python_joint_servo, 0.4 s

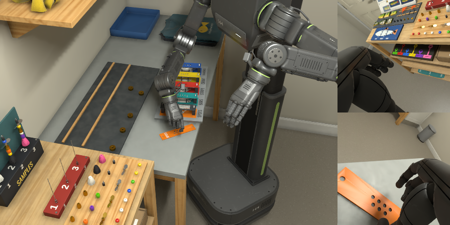R joints 15 14 -46 92 45 -64 -43, 381 30 852, -1 0 -100, 13 99 0, 33, tips 13 8 96, 13 71 96, 5 36 62, -8 34 55, -18 33 50. L joints 117 104 -102 136 -109 77 -137, 381 390 1206, 0 0 -100, -99 -17 0, 81, tips 13 10 103, 18 -89 104, 3 -90 105, -11 -90 102, -24 -88 86. Torso joints 874. Base. Camera 958 1016 1963, -35 -65 -67, -87 49 -2
right.servo_j([0.253, 0.251, -0.796, 1.604, 0.789, -1.111, -0.755])
right.gripper.move(0.033)
right.move_thumb(0.013, 0.008, 0.096)
right.move_index(0.013, 0.071, 0.096)
right.move_middle(0.005, 0.036, 0.062)
right.move_ring(-0.008, 0.034, 0.055)
right.move_little(-0.018, 0.033, 0.050)
left.servo_j([2.040, 1.815, -1.774, 2.375, -1.903, 1.348, -2.393])
left.gripper.move(0.081)
left.move_thumb(0.013, 0.010, 0.103)
left.move_index(0.018, -0.089, 0.104)
left.move_middle(0.003, -0.090, 0.105)
left.move_ring(-0.011, -0.090, 0.102)
left.move_little(-0.024, -0.088, 0.086)
torso.move(0.874)
base.move(0.000, 0.000, 0.000)

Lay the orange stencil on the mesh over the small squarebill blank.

right.gripper.move(0.030)
right.move_thumb(0.013, 0.011, 0.092)
right.move_index(0.013, 0.070, 0.095)
right.move_middle(0.005, 0.037, 0.062)
